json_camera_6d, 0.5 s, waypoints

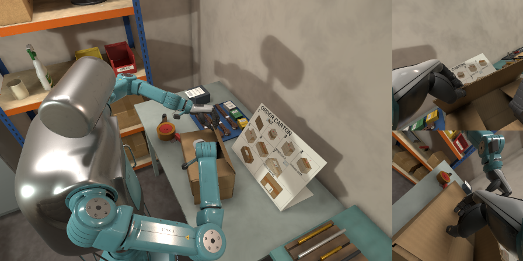R 25 117 1038, 15 61 78, -23 -75 63, 40, tips 16 19 124, 21 75 125, 4 75 126. L 86 -18 1089, 52 80 31, -85 48 20, 0, tips 16 -33 123, 21 -45 124, 5 -45 124. Base. Camera 1795, -2 -72 -70
{"right": {"position": [0.025, 0.117, 1.038], "rotation": [-0.962, 0.270, -0.024, -0.225, -0.746, 0.626], "gripper": 0.040, "thumb": [0.016, 0.019, 0.124], "index": [0.021, 0.075, 0.125], "middle": [0.004, 0.075, 0.126]}, "left": {"position": [0.086, -0.018, 1.089], "rotation": [-0.014, 0.365, -0.931, -0.855, 0.479, 0.201], "gripper": 0.000, "thumb": [0.016, -0.033, 0.123], "index": [0.021, -0.045, 0.124], "middle": [0.005, -0.045, 0.124]}, "base": [0.000, 0.000, 0.000]}

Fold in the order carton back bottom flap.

{"right": {"position": [0.025, 0.121, 1.041], "rotation": [-0.964, 0.265, -0.028, -0.224, -0.749, 0.624], "gripper": 0.045, "thumb": [0.019, 0.015, 0.125], "index": [0.021, 0.076, 0.125], "middle": [0.004, 0.074, 0.126]}, "left": {"position": [0.061, 0.011, 1.105], "rotation": [-0.068, 0.397, -0.915, -0.780, 0.550, 0.297], "gripper": 0.000, "thumb": [0.016, -0.038, 0.122], "index": [0.020, -0.042, 0.122], "middle": [0.004, -0.044, 0.123]}, "base": [0.000, 0.000, 0.000]}
